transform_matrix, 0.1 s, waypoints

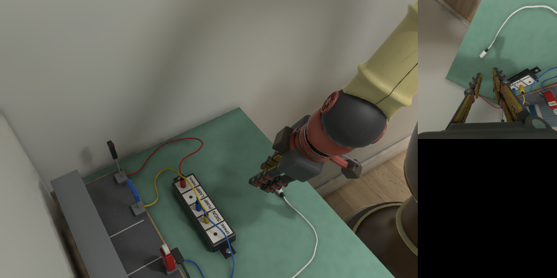R 560 -108 79, 19 -41 -89, 67 72 -18, 28. Camera 819 283 734, -22 -61 -76, -93 38 -3
matrix: -0.715 0.674 0.185 0.560 0.569 0.715 -0.406 -0.108 -0.407 -0.185 -0.895 0.079; gripper: 0.028

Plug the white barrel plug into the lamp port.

matrix: -0.459 0.884 0.091 0.542 0.842 0.465 -0.274 -0.102 -0.285 -0.049 -0.957 0.075
